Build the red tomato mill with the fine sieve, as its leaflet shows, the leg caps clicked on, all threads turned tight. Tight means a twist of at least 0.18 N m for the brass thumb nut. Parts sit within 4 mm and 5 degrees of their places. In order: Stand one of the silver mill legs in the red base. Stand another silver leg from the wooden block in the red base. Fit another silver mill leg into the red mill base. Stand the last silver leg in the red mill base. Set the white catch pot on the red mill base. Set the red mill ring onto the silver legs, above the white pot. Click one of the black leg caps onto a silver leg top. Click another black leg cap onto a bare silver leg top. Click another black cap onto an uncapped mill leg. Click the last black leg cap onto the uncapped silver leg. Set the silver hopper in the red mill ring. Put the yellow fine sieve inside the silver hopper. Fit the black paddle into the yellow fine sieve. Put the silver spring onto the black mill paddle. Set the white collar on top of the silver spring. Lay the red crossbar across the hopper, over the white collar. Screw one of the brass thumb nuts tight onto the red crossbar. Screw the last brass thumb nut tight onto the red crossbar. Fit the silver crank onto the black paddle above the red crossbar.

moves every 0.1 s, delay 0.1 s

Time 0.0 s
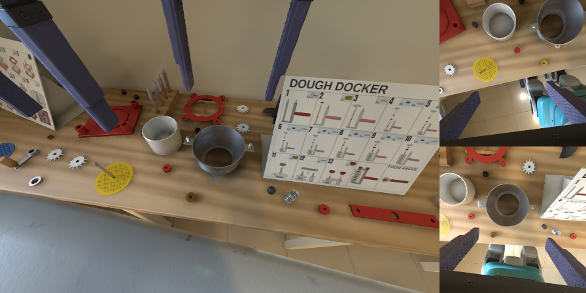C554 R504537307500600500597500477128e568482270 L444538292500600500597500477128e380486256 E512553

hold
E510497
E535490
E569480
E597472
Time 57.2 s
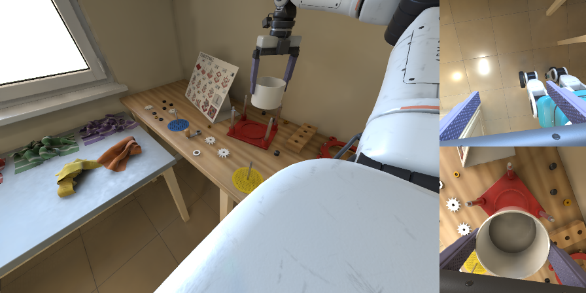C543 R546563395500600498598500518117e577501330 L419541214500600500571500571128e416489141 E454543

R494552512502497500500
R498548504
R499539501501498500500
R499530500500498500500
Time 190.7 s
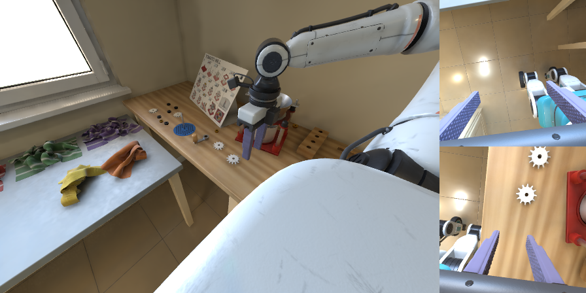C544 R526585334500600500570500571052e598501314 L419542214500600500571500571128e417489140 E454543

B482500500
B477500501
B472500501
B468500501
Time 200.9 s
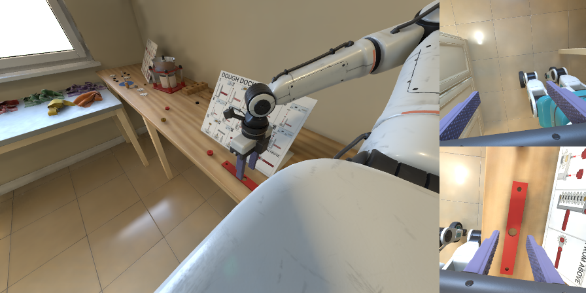C543 R523605329500600500575500566052e591506323 L419542214500600500571500571128e416490141 E454543

hold
R500500500
R500503500
R500512500
R500520500499501500500
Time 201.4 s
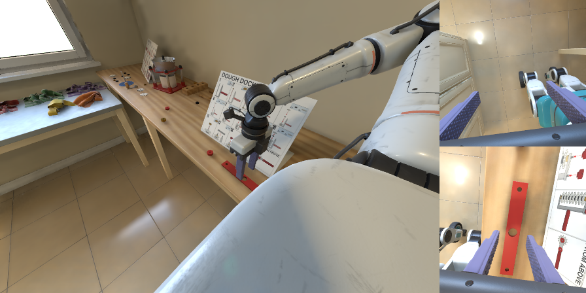C543 R523607330500600500575499566052e591507324 L419542214500600500571500571128e416490141 E454543

R500521500
R500517500
R500513500
R500509500
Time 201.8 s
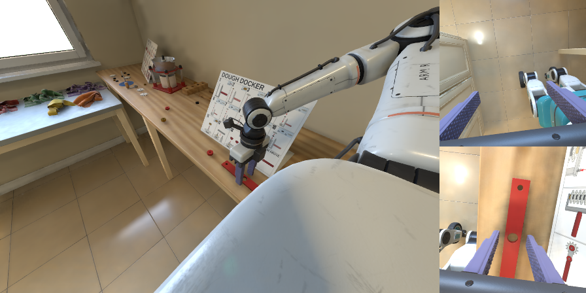C543 R523615329500600499575500566052e589512328 L419542214500600500571500571128e416490141 E454543

hold
hold
R500500500500500501460
R500500500500500500460
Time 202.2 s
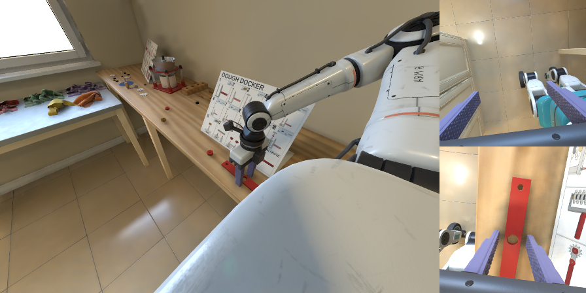C543 R523616329500600499575501566052e589512328 L419542214500600500571500571128e416490141 E454543

R500500500500500500460
hold
R500500500500500500467
hold
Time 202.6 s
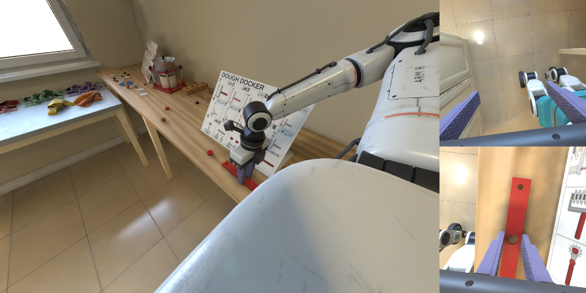C543 R523616329500600499575500566032e589513328 L419542214500600500571500571128e416490141 E454543

hold
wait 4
R500488500500499500500
R500474500
R500461500500498500500
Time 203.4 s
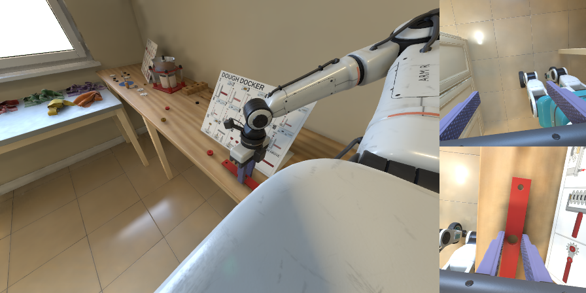C544 R523611330500600500575501566032e590509325 L419542214500600500571500571128e416489140 E454543

R500451500500497500500
R500444500500497500500
R500441500500497499500
R501440501500497499500
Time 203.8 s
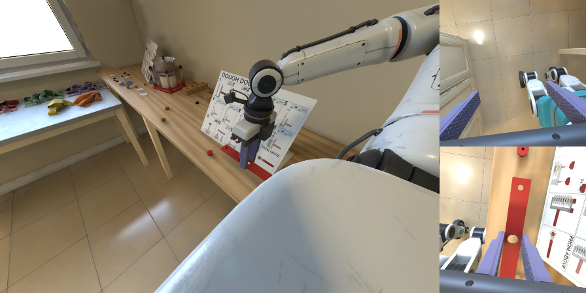C543 R523587330500600500572500570032e595500316 L419542214500600500571500571128e416489141 E454543

R501440503500497500500e504484482
R504442511500497500500
R507446520500496500500
R511454533499496500500
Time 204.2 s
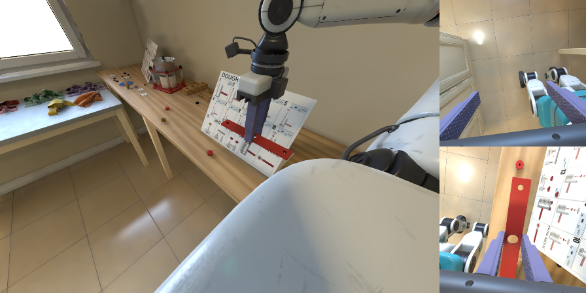C543 R525561334499600500568501573032e597495310 L419542214500600500571500571128e416490141 E454543

R515464543500496499500
R518475550500497499500
R520482555501497499500
R520487557501497499500
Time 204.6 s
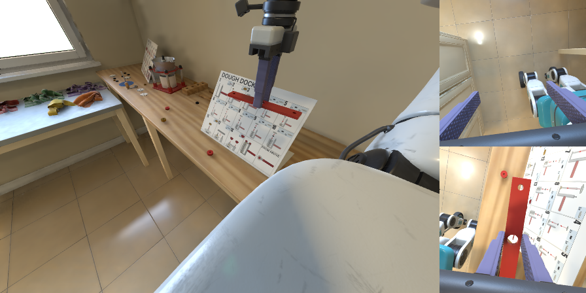C543 R533548355500600498564501577032e593495313 L419542214500600500571500571128e416490140 E454543

R520489557501497500500
R521489557502497500500
R520489557502497499500
R519490553501498499500
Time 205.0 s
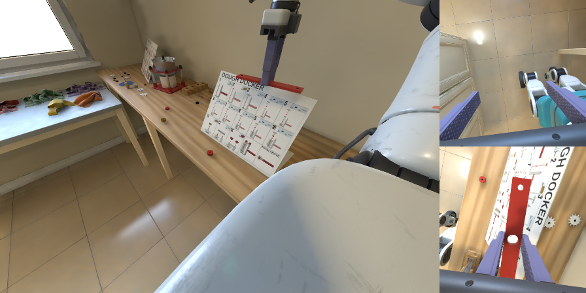C543 R542543380499600498560502580032e583494320 L419542214500600500571500571128e416490140 E454543

R516491548501498499500
R514492539502498499500
R510495529
R506497516502499499500
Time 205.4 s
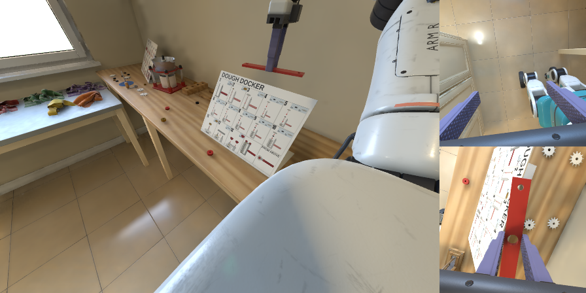C544 R548539396499600499558502582032e570494328 L419542214500600500571500571128e416490140 E454543

R502499506
hold
hold
hold
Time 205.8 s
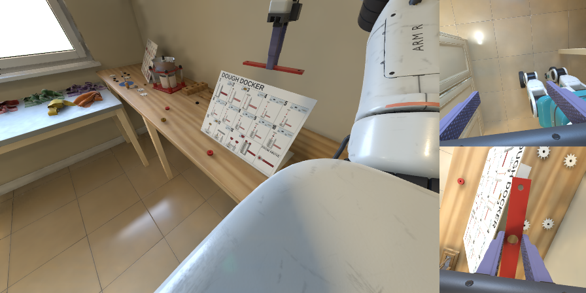C543 R549539398500600500557500582032e568494329 L419542214500600500571500571128e416490140 E454543

hold
hold
R500500501
hold
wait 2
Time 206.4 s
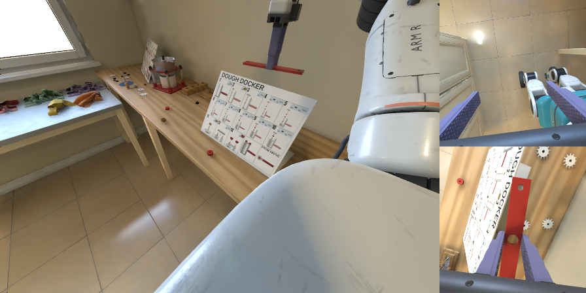C543 R549539398500600500557500582032e568494329 L419542214500600500571500571128e416490140 E454543

hold
B503500500
B508500500
B513500500
B519500499
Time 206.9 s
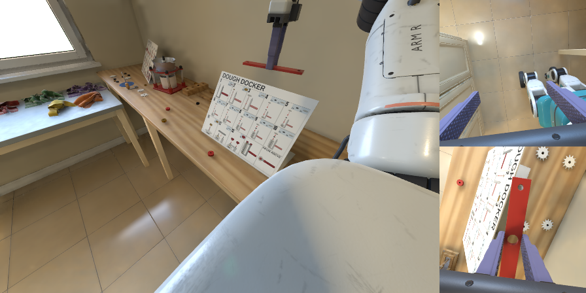C543 R549539398500600500557500582032e568494329 L419542214500600500571500571128e416490141 E454543

B524500499
B529500499
B534500499
B539500499
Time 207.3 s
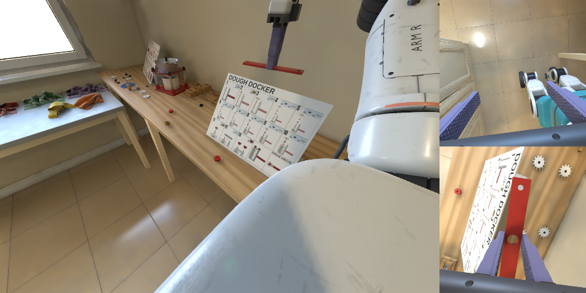C543 R549539398500600500557500582032e568494329 L419542214500600500571500571128e416490141 E454543

B544500499
B548500499
B551500499
B555500498
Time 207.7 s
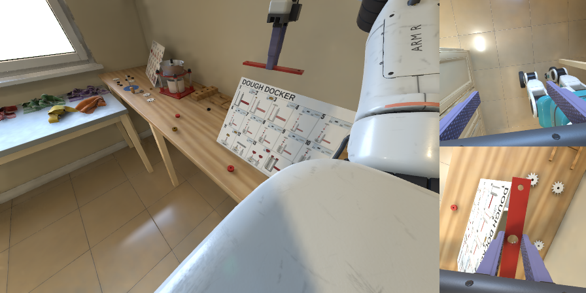C543 R549539398500600500557500582032e568494329 L419542214500600500571500571128e416490140 E454543

R500500500 B559500498
B562500498
B564500498
B566500498
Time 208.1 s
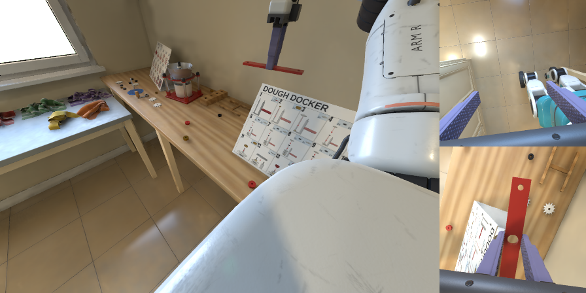C543 R549539398500600500557500582032e568494329 L419542214500600500571500571128e416490140 E454543

B569500499
B570500499
B571499498
B572499497
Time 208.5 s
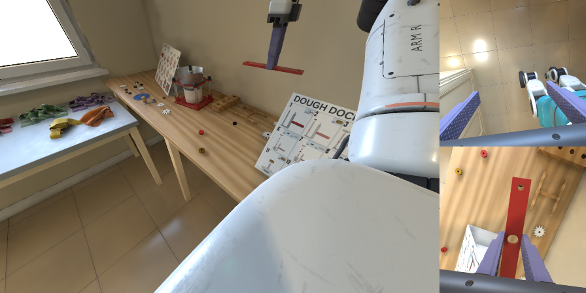C543 R549539398500600500557500582032e568494329 L419542214500600500571500571128e416490140 E454543

B573500498
B572500498
B572500498
B571500498
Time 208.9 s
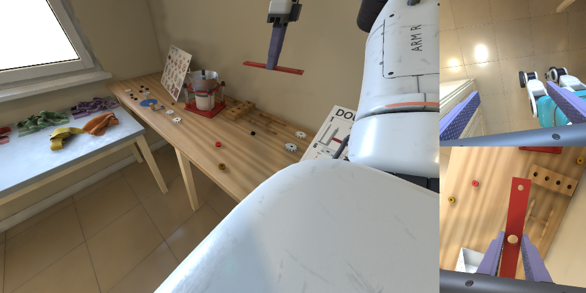C543 R549539398500600500557500582032e568494329 L419542214500600500571500571128e416490141 E454543

B569500498
B567500498
B566500498
B563500498
